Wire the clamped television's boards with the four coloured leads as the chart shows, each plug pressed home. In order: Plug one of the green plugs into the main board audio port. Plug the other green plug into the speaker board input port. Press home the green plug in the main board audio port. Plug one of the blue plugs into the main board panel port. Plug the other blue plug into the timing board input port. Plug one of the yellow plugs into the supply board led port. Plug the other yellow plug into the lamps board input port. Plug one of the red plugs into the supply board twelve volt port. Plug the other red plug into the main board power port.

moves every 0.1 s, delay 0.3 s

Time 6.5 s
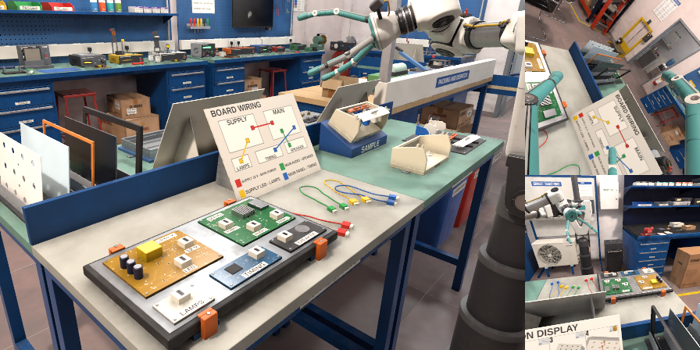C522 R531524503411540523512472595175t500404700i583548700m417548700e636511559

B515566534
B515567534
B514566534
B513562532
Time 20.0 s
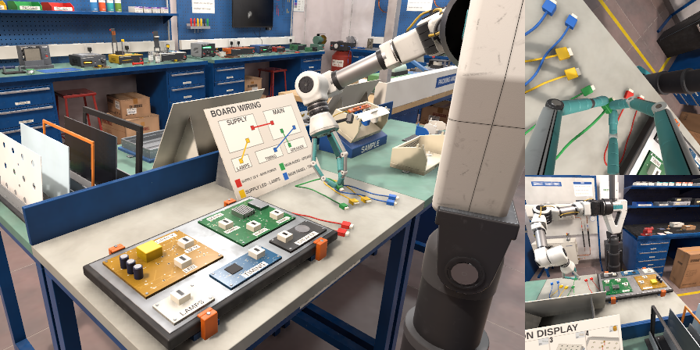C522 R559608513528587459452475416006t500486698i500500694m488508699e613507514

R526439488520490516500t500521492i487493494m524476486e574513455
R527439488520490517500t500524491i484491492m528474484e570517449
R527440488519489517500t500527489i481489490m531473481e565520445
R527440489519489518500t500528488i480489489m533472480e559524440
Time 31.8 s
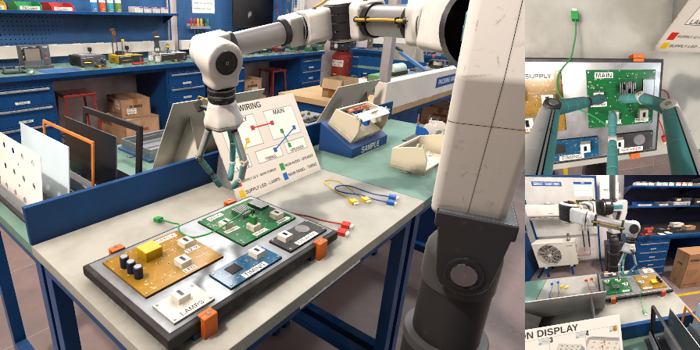C522 R482594473504598519594490532026t500480700i517509699m483510700e552502508

R463499511509477502500
R463499510508477502500
R464501511508477502500
R466504510508476503500
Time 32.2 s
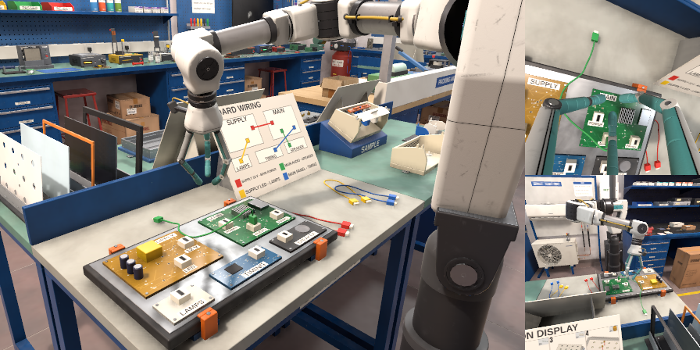C522 R469594477498596529582485555026t500480700i517509699m483510700e543500503

R469510510508476503500
R473516508508476504500
R476522508508477505500
R479528507508477505500
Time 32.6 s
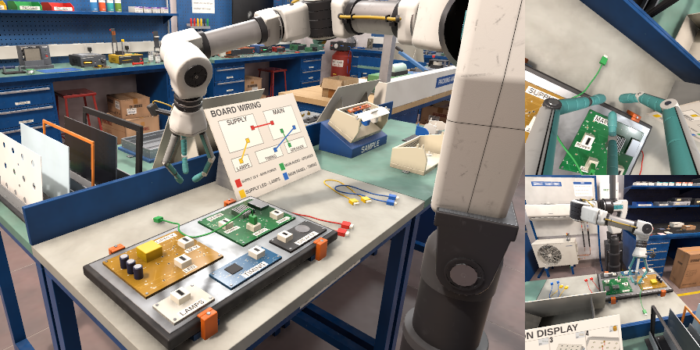C522 R455595482486592536563481575026t500480700i517509699m483510700e538500500

R481532506507477505500
R482533506506478505500
R483534507505481505500e501516500
R485535507504484504500
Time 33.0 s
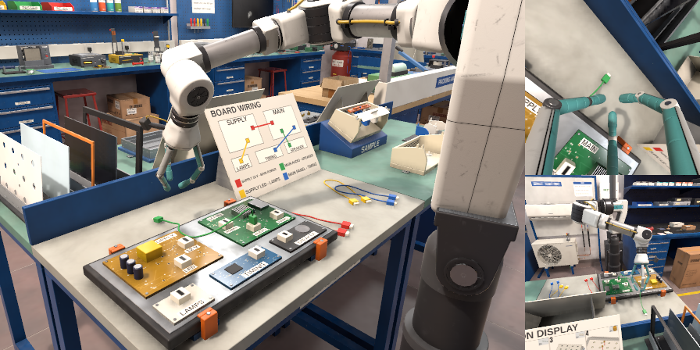C522 R447602484474589538545477586026t500480700i517509699m483510700e537502499

R487533506503489503500
R490531506
R493524504
R496517503500499501500
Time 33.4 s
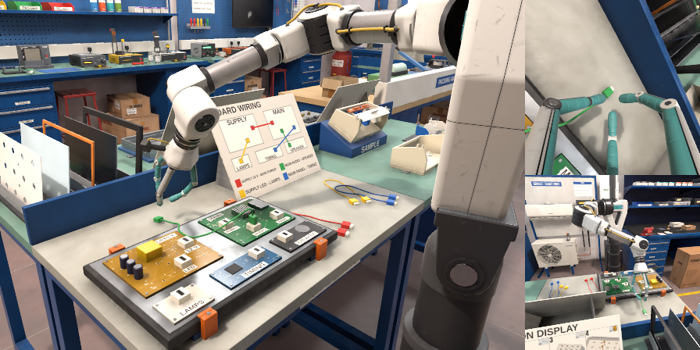C522 R440613487462585536527473592026t500480700i517509699m483510700e537507499

R498509501
hold
hold
hold
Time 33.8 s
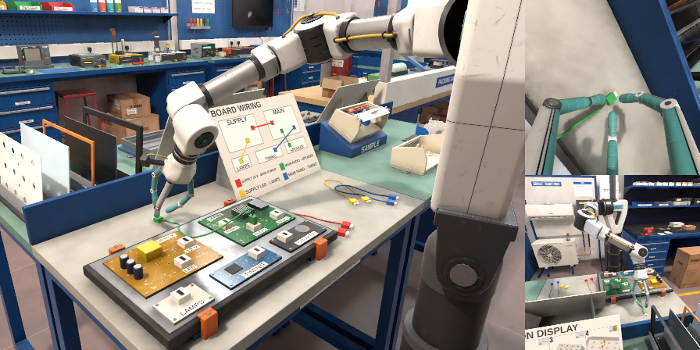C522 R438621488460585535524473593026t500480700i517509699m483510700e535513497

R499502501
R498505503
R496509505
R494511506501499501500
R494511505
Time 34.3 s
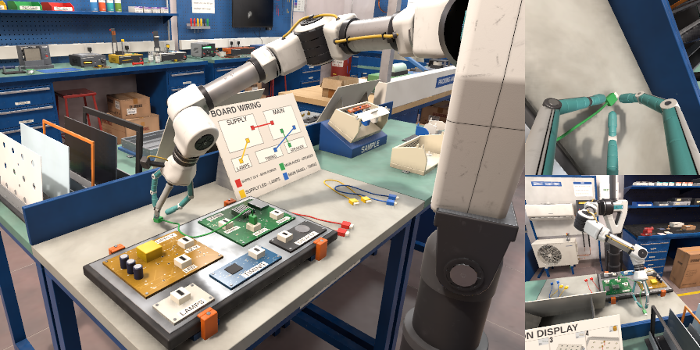C522 R437622489459584535524473593026t500480700i517509699m483510700e535514497

R496510504
R497508502
R499506501
hold
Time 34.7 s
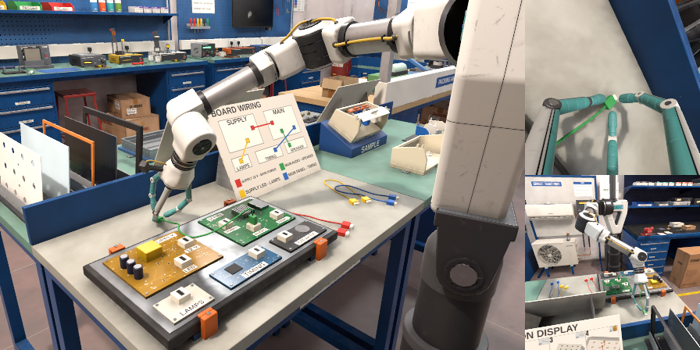C522 R435626491459584535524473593026t500480700i517509699m483510700e534516496

hold
hold
Rt500501500i499500500m501499500
Rt500512496i486492495m515491494
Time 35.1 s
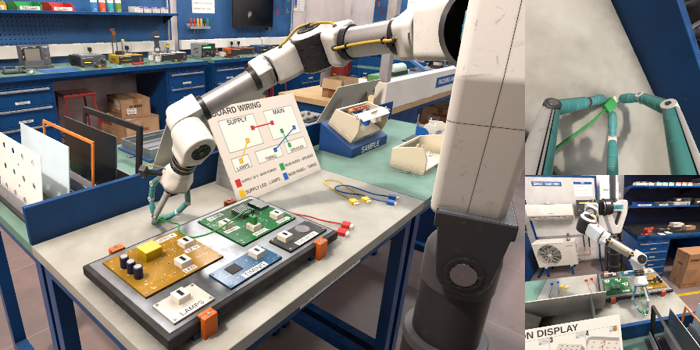C522 R435628492458584535524473593025t500481700i517509699m483510700e534518495

Rt500523491i472484488m528484487
Rt500523491i472484487m529483486
Rt500513496i491495497m516485493
Ri491495496m515483492
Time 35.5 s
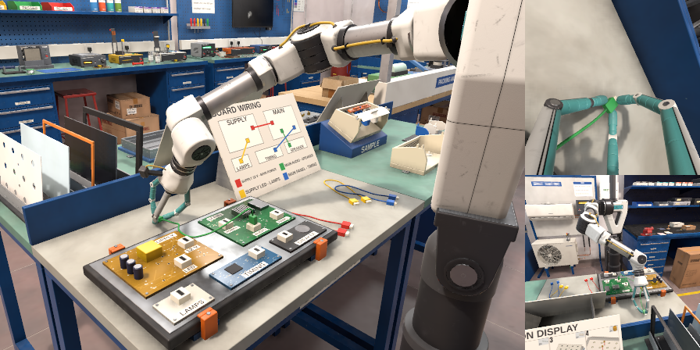C522 R435629492458584535524473593012t500485698i508504696m489509698e534518495

Rt500509497i495497498m511485494
R500499499t500509497i496498499m511485494
Rt500510497m511485494
R500498499t500512496i494498498m513483493
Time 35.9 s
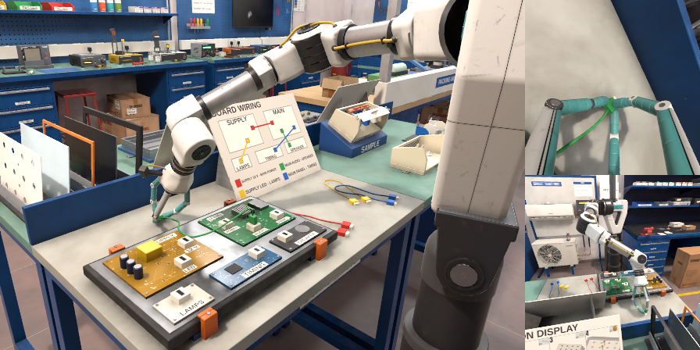C522 R435628492458584535524473593009t500487698i505503695m489510698e534518495

R500496499t500511497i495498499m511484494
R500494499t500508498i499501500m507486495
R500491499t500505499i503503502m504488497
R501488499i504504502m504489497
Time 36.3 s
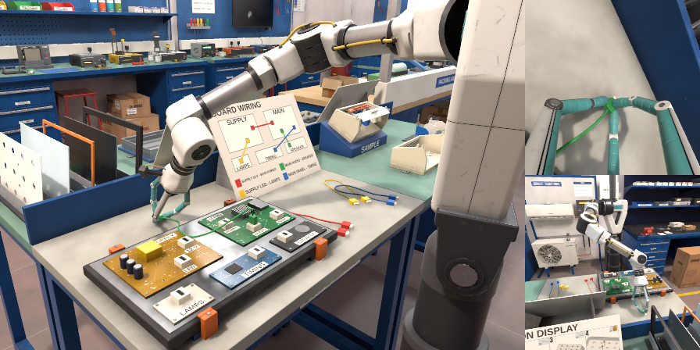C522 R435628492458584535524473593009t500486698i504502695m489509698e534518495

R501489499t500505499i502500501m505493498
Rt500502499i504501501m503497499
R500496498t500503499
hold
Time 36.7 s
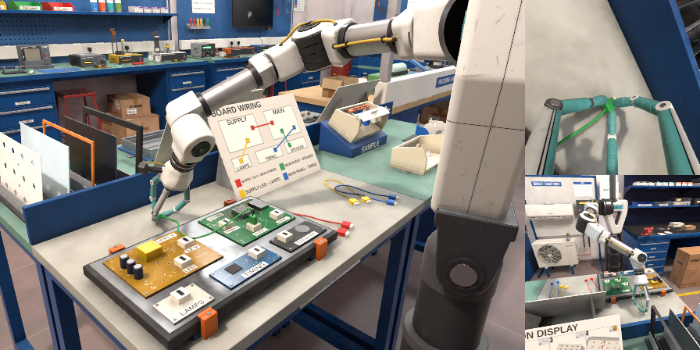C522 R435626492458584535524473593014t500484699i507505697m486507698e534517496

R500498498t500505499i499500500m504495499
Rt500506499i497498499m506494498
Rt500507498i495497498m508492497
R501497499t500511496i491495496m513489494
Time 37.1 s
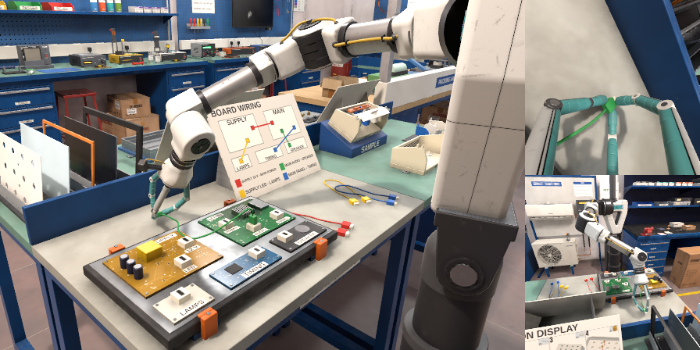C522 R434625492458584535524473593016t500484699i510506698m487508699e534516496

R501494499i492495497m513488494
R502488498499502499500t500513496i493496497m515487493
R502481497498504498500t500516495i491495496m518484491
R504472496496508496500t500519493i487493494m522482489
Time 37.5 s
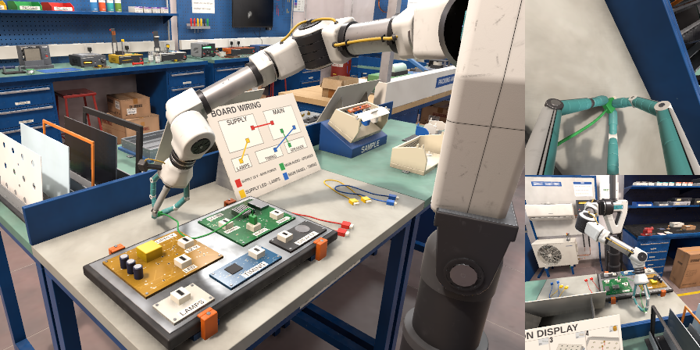C522 R435625492458584535524473593010t500485698i504502695m488508699e534516496

R506466495494512494500t500520493i486492494m524480488
R508461494492516492500
R510459493490518491500
R510457493489520491500m523479488
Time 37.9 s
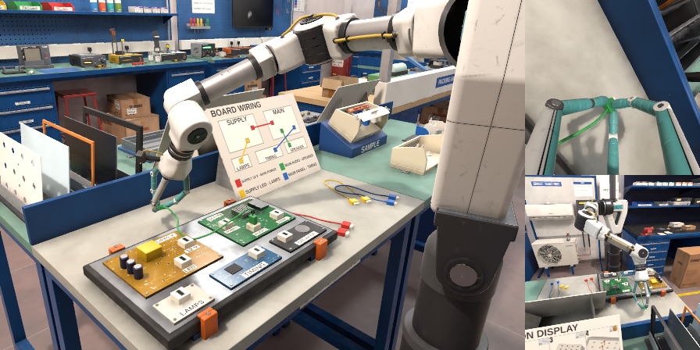C522 R435619491462586535528475593008t500486698i503502695m488508699e535513497

R513458493488520492500
R516462492488521492500
R522468490487521493500e505488504
R529477486487521494500
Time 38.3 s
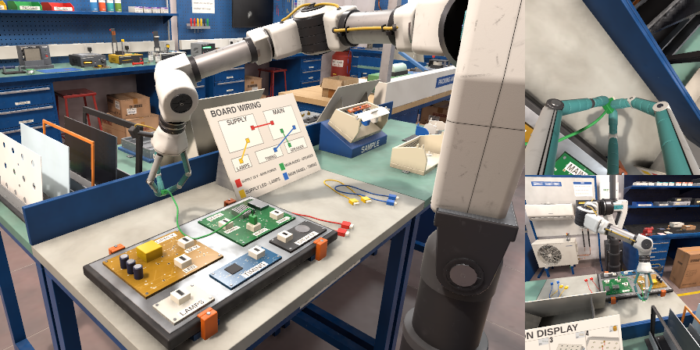C522 R440606490478592531544481588007t500486698i502501695m488508699e534508497

R536485484486521495500i487493494m522478488
R543492481486520495500
R546496480486520496500
R548498480486520496500t500521492i486493493m524477486
